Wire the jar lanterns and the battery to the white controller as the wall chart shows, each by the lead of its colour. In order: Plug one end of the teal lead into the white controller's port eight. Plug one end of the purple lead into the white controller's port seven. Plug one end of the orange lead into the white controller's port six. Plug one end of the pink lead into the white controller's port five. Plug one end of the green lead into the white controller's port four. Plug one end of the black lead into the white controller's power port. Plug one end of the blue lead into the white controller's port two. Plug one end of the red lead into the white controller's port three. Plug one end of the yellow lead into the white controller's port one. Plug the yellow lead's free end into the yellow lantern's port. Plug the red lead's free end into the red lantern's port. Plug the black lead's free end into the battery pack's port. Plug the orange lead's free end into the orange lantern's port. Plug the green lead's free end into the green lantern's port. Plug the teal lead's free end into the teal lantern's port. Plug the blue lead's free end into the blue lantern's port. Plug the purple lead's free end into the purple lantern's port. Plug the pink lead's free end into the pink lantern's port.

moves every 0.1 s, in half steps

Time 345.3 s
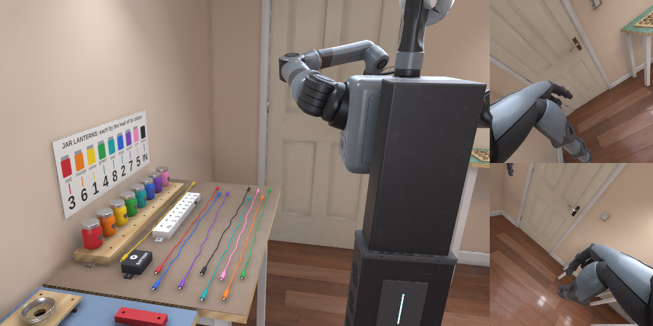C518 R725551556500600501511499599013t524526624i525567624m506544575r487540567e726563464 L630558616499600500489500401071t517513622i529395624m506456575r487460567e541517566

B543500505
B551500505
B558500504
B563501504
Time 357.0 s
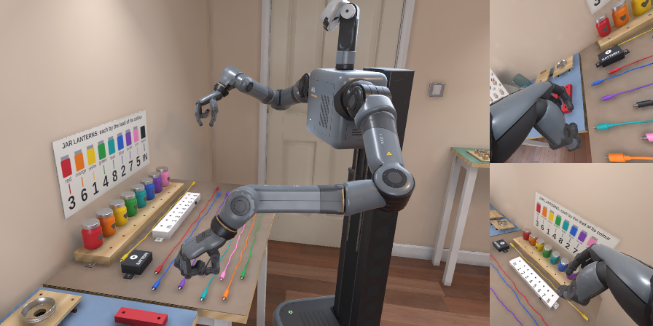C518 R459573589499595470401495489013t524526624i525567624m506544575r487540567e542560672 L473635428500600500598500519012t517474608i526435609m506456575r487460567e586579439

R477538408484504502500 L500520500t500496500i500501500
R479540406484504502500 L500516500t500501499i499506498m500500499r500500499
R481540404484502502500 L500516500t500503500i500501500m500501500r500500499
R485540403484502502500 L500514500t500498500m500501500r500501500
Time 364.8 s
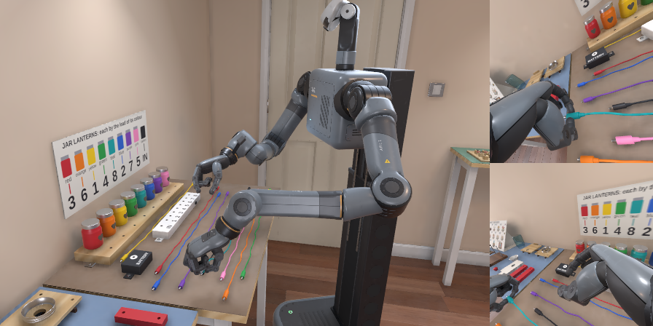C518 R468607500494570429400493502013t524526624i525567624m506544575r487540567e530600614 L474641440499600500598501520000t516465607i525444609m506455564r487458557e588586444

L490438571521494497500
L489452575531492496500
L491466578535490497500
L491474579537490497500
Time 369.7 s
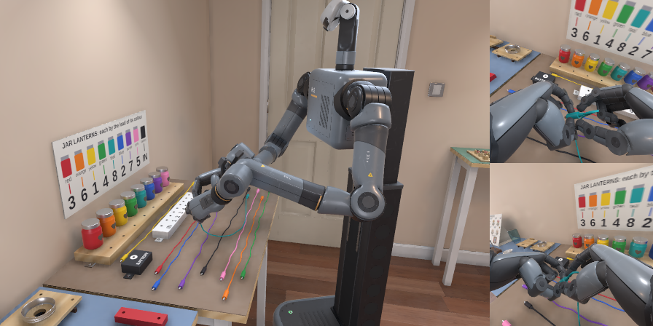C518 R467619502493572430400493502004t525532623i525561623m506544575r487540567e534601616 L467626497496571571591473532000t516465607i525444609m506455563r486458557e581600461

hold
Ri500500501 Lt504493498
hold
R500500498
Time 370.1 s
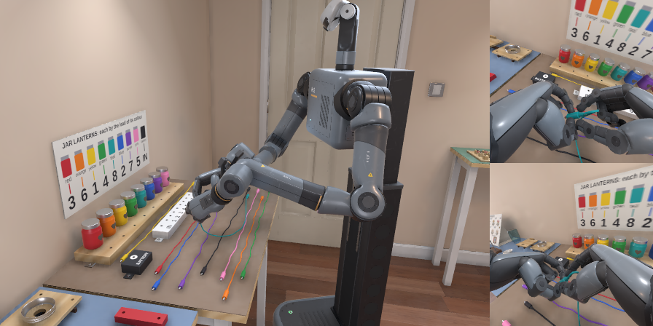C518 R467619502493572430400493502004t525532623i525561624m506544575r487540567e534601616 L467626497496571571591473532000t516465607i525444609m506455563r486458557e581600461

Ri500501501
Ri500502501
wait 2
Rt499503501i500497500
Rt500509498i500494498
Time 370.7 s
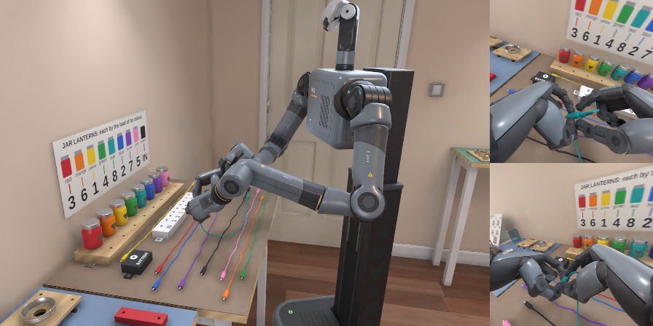C518 R467619502493572430400493502004t525533623i525563625m506544575r487540567e534601616 L467626497496571571591473532000t517465607i525444609m506455563r486458557e581600461

Rt500510498
Rt501512496i500494498
Rt500512496 Lt503494497
Rt500513495
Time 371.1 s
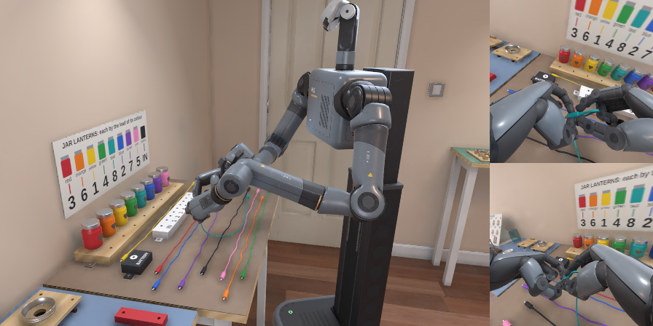C518 R467619502493572430400493502000t525540622i525561624m506544575r487540567e534601616 L467626497496571571591473532000t517465608i525444609m506455563r486458557e581600461

Rt499511496i499493498
R500500500 Lt502493497
Rt500508497i499492497 Li499507496
hold
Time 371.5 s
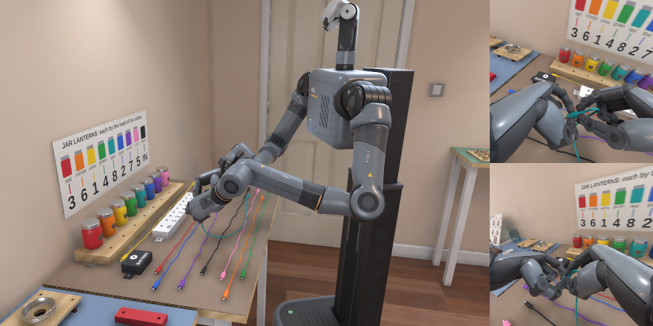C518 R467619502493571430400493502000t523543621i525562625m506544575r487540567e534601616 L467626497496571571591473532000t518465608i525444609m506455563r486458557e581600461

hold
hold
hold
hold
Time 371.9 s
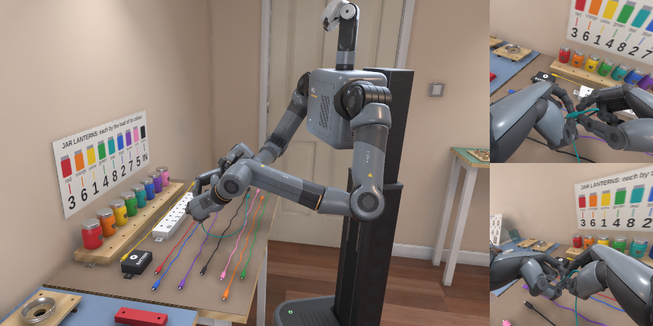C518 R467619502493572430400493502000t524542621i525561624m506544575r487540567e534601616 L467626497496571571591473532000t517465608i525444609m506455563r486458557e581600461

hold
hold
Rt500501500i500497499
Rt502492501i500503500
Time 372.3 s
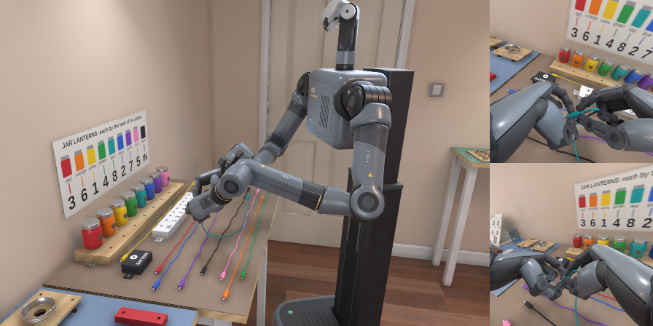C518 R467619502493572430400493502000t524542622i525562624m506544575r487540567e534601616 L467626497496571571591473532000t517465608i525444609m506455563r486458557e581600461

Rt504492501
Rt504492501
Rt502491501
Rt498490501i500499500
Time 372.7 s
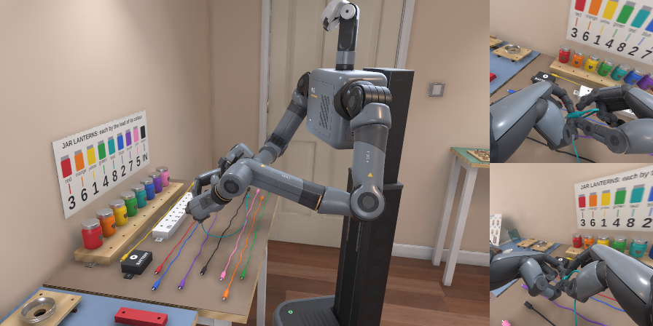C518 R467619502493572431400493502003t527535622i525564624m506544575r487540567e534601616 L467626497496571571591473532000t517465607i525444609m506455563r486458557e581600461

Rt497493501
Rt497496501
hold
Rt499498501
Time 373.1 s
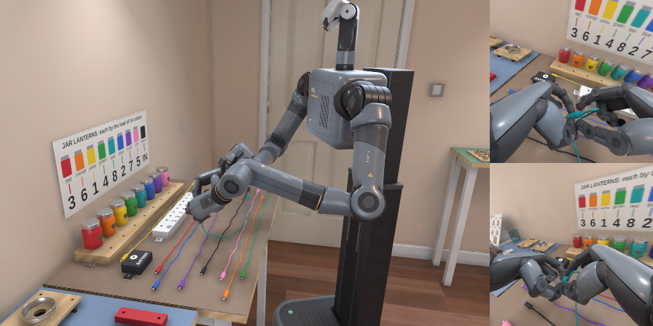C518 R467619502493571430400493502005t525532623i525563624m506544575r487540567e534601616 L467626497496571571591473532000t517465607i525444609m506455563r486458557e581600461

hold
Rt499498501
hold
hold
Rt499497501
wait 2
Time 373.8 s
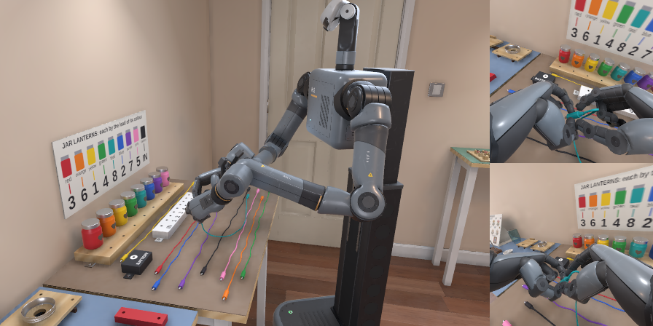C518 R467619502493571430400493502004t525533623i525563624m506544575r487540567e534601616 L467626497496571571591473532000t517465607i525444609m506455563r486458557e581600461

Rt499506499i499494498
Rt499508498
Rt499508498i499494498
Rt500508498i499494498 Lt503494497i500506497
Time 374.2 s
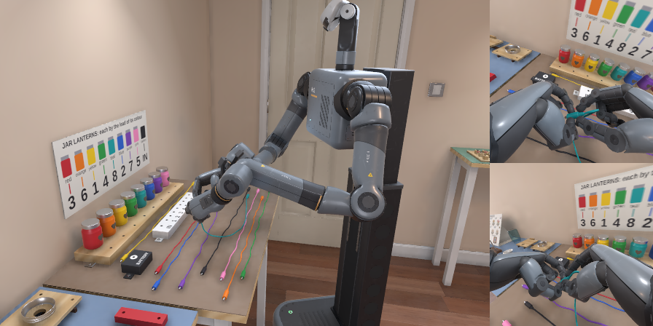C518 R467619502493572430400493502000t524538622i525560623m506544575r487540567e534601616 L467626498496571571591473532000t517465607i525444609m506455563r486458557e581600461

Rt500507499
hold
Rt500505499
hold
Lt502493496i499507496
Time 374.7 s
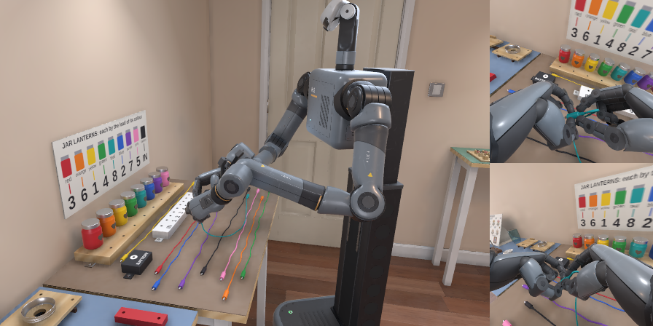C518 R467619502493572430400493502000t524539623i525560623m506544575r487540567e534601616 L467626497496571571591473532000t517465607i525444609m506455563r486458557e581600461

hold
hold
Lt503493497
hold
hold
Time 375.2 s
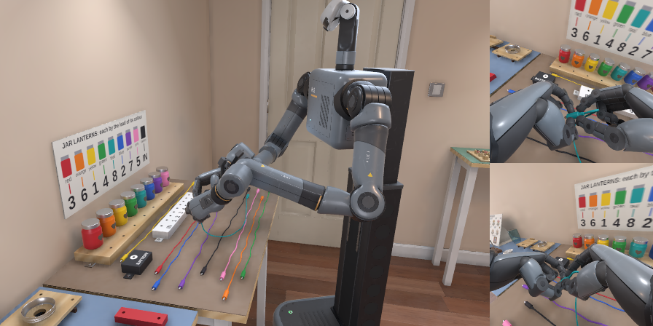C518 R467619502493572430400493502000t524539623i525560623m506544575r487540567e534601616 L467626497496571571591473532000t517465607i525444609m506455563r486458557e581600461

hold
hold
Rt502494500i500503500
Rt504495500
Rt504495499
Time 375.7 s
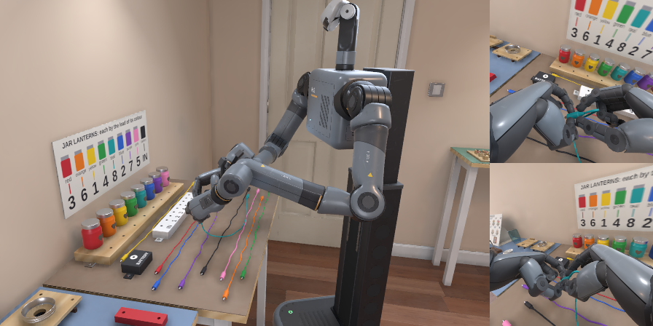C518 R467619502493572430400493502000t526536622i525562623m506544575r487540567e534601616 L467626498496571571591473532000t517465607i525444609m506455563r486458557e581600461

Rt502493500i500503500
Rt498495501i500503500
hold
Rt497495502i500504501
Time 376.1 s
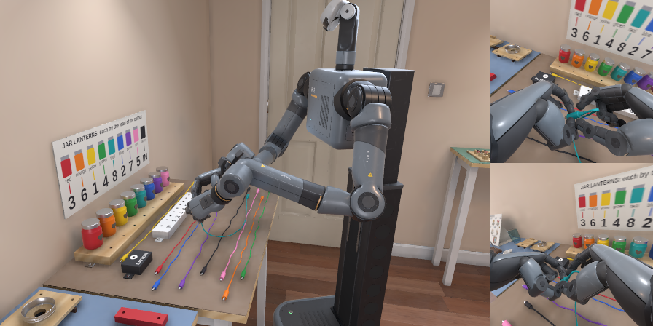C518 R467619502493572430400493502005t526533622i525565623m506544575r487540567e534601616 L467626497496571571591473532000t517465607i525444609m506455563r486458557e581600461

Rt498494502i500502501
Ri500501501
Rt499494501
hold
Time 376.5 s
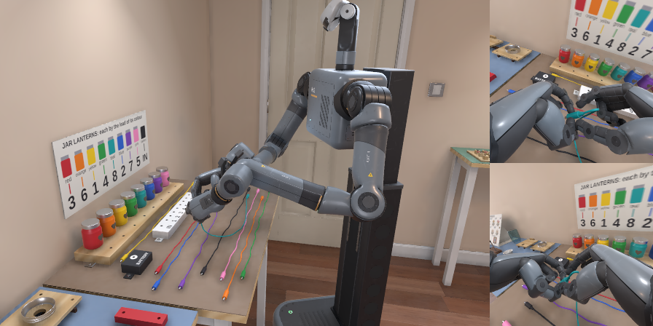C518 R467619502493571430400493502008t525531623i525567624m506544575r487540567e534601616 L467626497496571571591473532000t517465607i525444609m506455563r486458557e581600461

hold
R503500507t499495501
R505498511
R505498509
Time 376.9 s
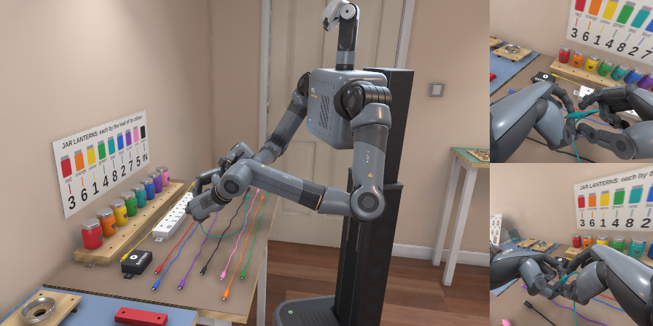C518 R467618504493572430400493502011t525528624i525567624m506544575r487540567e534601617 L467626498496571571591473532000t517465607i525444609m506455563r486458557e581600461

hold
hold
hold
R496498497501494494500
R495496495503492490500
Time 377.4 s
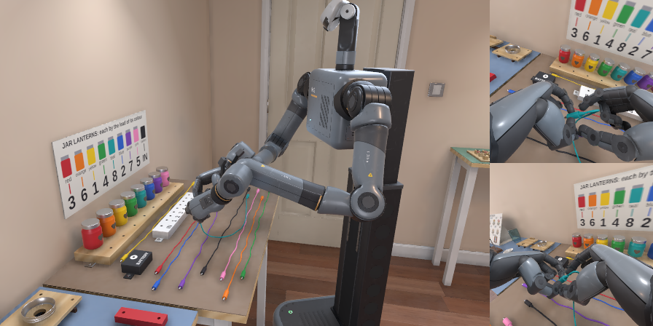C518 R467618504496572431400494500011t524527624i525567624m506544575r487540567e533601617 L467626497496571571591473532000t517465607i525444609m506455563r486458557e581600461

R497496495503494494500
hold
hold
hold
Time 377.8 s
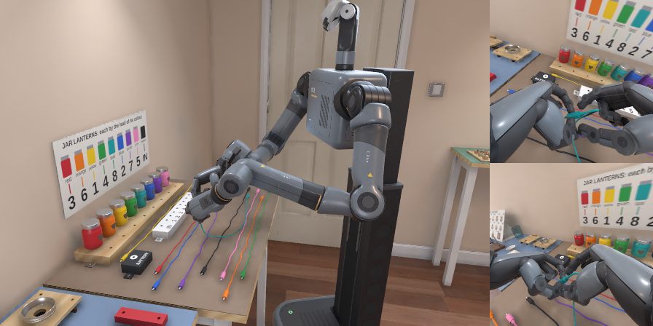C518 R467618503499573431400497498012t524527624i525567624m506544575r487540567e531600617 L467626497496571571591473532000t517465607i525444609m506455563r486458557e581600461

R500500500
Rt500506500i500497500
Rt500510498i500494498
Rt500510498
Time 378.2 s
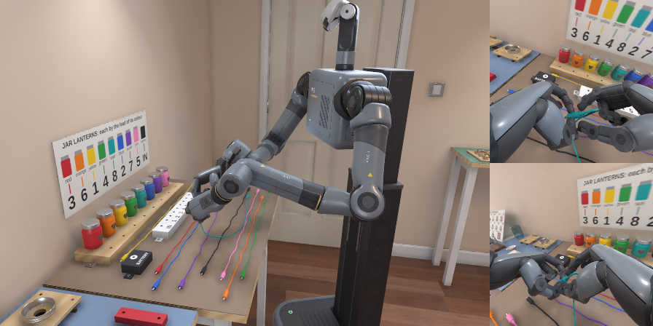C518 R467618503499573431400497498004t524533623i525563623m506544575r487540567e531600617 L467626497496571571591473532000t517465607i525444609m506455563r486458557e581600461

Rt501510498i500494498
Rt501508498i500494498
Rt501508498
Rt501508498i500494498
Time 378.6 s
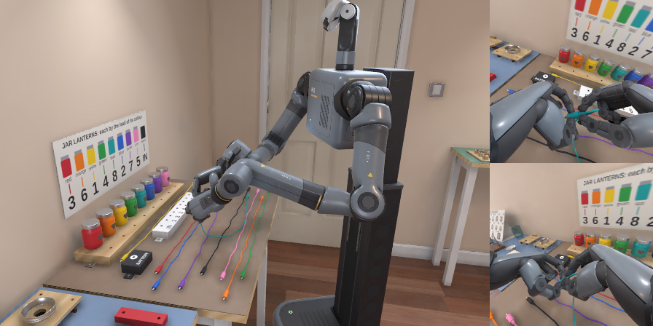C518 R467618503499573431400497498000t524541622i525560622m506544575r487540567e531600617 L467626498496571571591473532000t517465607i525444609m506455563r486458557e581600461

hold
Rt500507498
Rt500509498
Rt500509497
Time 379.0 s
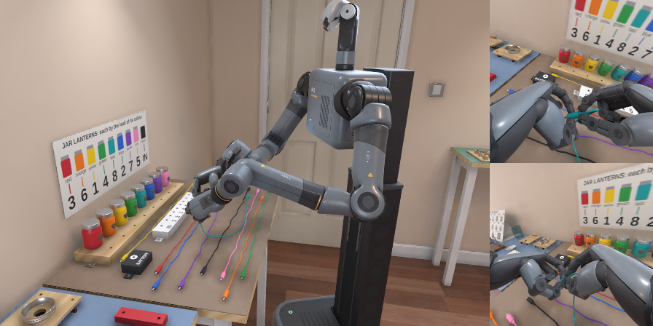C518 R467618503499573431400497498000t524543622i525561623m506544575r487540567e531600617 L467626497496571571591473532000t517465607i525444609m506455563r486458557e581600461

Rt501510497
Rt501512495
hold
hold
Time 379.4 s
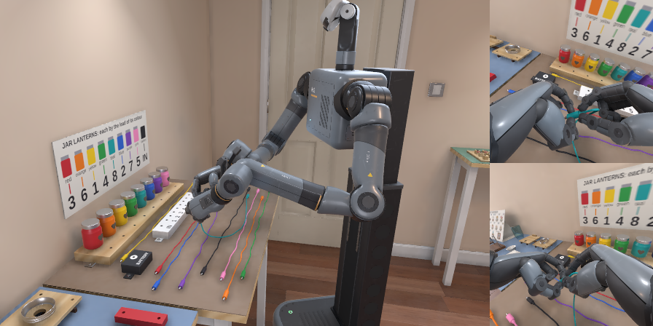C518 R467618503499573431400497498000t524544622i525562623m506544575r487540567e531600617 L467626497496571571591473532000t518465607i525444609m506455563r486458557e581600461

Lt501495498i500505498
Lt500498499i500502499
Lt500501500i500499500
Lt500502500i500499500
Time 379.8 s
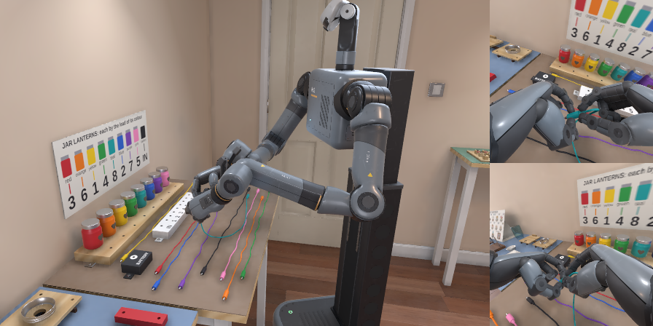C518 R467618503499573431400497498000t524544622i525562623m506544575r487540567e531600617 L467626498496571571591473532001t517466608i525443609m506455563r486458557e581600461

Lt500502500i500498500
Lt500503500i500498500
Lt500504500i500495500m500501502r500501502
Lt500503500m500500506r500501505
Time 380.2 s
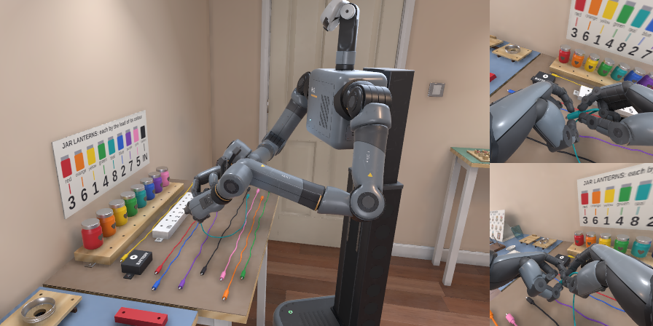C518 R467618503499573431400497498000t524544622i525562623m506544575r487540567e531600617 L467626498496571571591473532006t517470607i525439609m506456564r487458557e581600461

Lm500500506r500502506
Lm500500506r500502506
Lm500500505r500501505
Lm500501505r500500504
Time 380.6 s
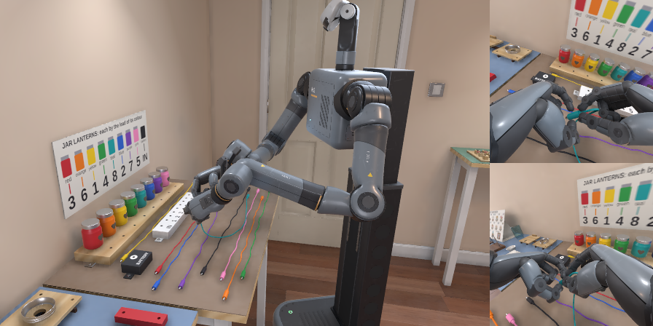C518 R467618503499573431400497498000t524544622i525562623m506544575r487540567e531600617 L467626498496571571591473532008t517471607i525437609m506456572r487460565e581600461

hold
hold
L501498496
L501494482
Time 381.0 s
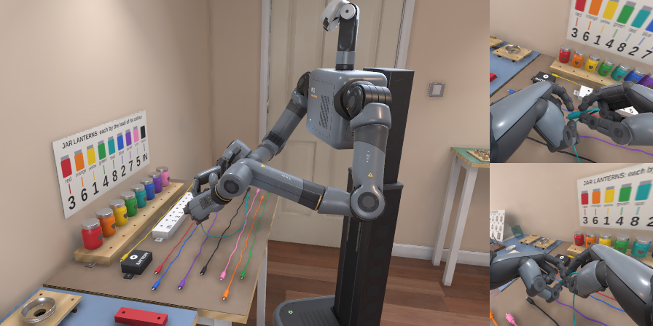C518 R467618503499573431400497498000t524544622i525562623m506544575r487540567e531600617 L467626497496571571591473532008t517471607i525437609m506456574r487460566e581600461

L501492464
L500490443496502501500
R499498504502500498500 L498490429490504501500
R495490518506500499500 L493490422480506501500
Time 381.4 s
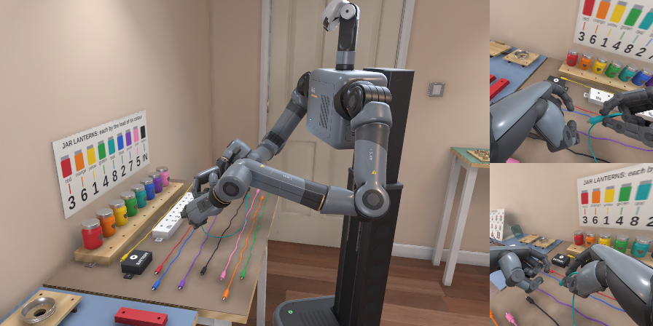C518 R467618504500574432400498498000t524544622i525562623m506544575r487540567e531599617 L467624484497574567592475531008t517471607i525437609m506456574r487460566e581597456

R489480537510500499500 L491492422469508502500
R481476560516502500500 L489498422465510503500
R477474580522502501500e475470549 L487504421465510503500
R473480593526502500500e473462559 L485510423465510503500
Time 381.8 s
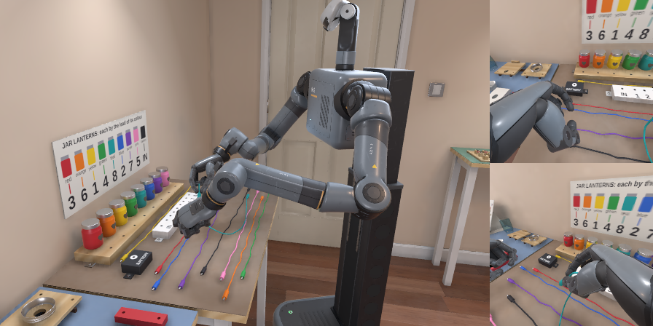C518 R463613518498582442400497499000t524544622i525562623m506544575r487540567e527595625 L464625466500589546594485530008t517471607i525437609m506456574r487460566e578591450

R470486599528502500500 L482516425465510503500
R468490600528502500500 L480522424465508503500
R467494602529502498500 L482530429467508503500
R467500602529502498500e490460553 L483538435467510503500
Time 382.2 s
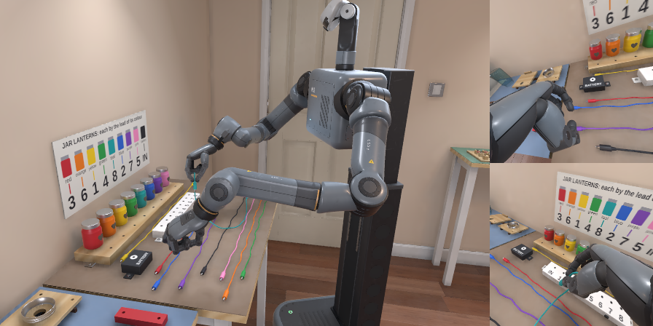C518 R456612541498592460400498500000t524544622i525562623m506544575r487540567e524588637 L461631449500597523597494525008t517471607i525437609m506456574r487460566e574586446

R469504603530502500500e495458552 L484544443467510501500
R469510603530502500500e499462548 L488546458471508502500
R470514601529502498500e502464543 L491544475477506503500
R470522601529502498500e505468539 L495536489484504502500
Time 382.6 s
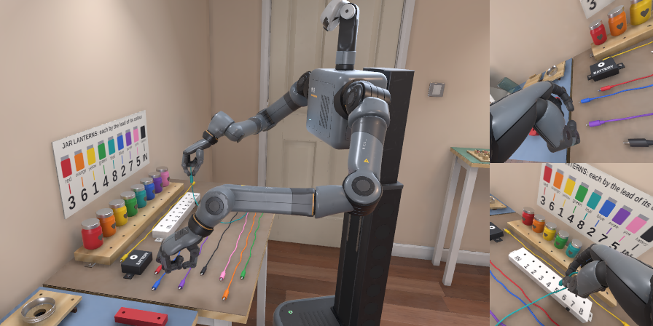C518 R449614563498598481400498501000t524544622i525562623m506544575r487540567e524580648 L458640440501600504598499520008t517471607i525437609m506456574r487460566e572586446

R470528597528502500500e507472533 L498524498488502502500
R473536587526502500500e507480525 L500514500
R477542576522502499500e507486519
R484546558514500500500
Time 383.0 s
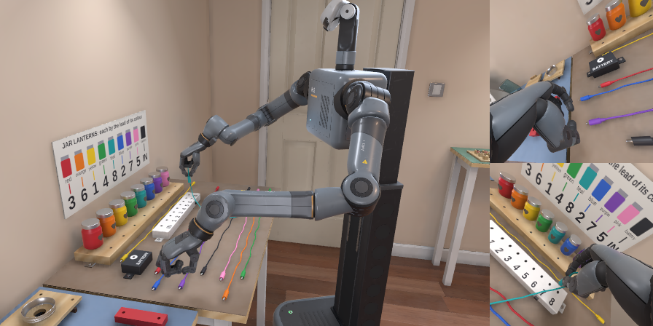C518 R443623582498600499400498502000t524544621i525562623m506544575r487540567e525575654 L458643440500600500598500520008t517471607i525437609m506456574r487460566e571587448

R488546541508500501500
R495540523
R499532510
R499518504
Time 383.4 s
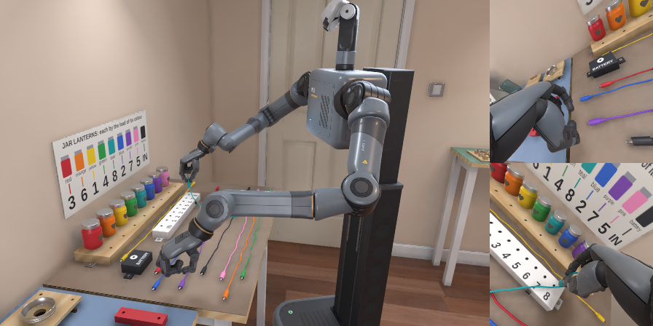C518 R442631587498600501400498501000t524544621i525562623m506544575r487540567e528576655 L458643440500600500598500520008t517471607i525437609m506456574r487460566e571587448

hold
R500500500
hold
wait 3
R503510496497500506500
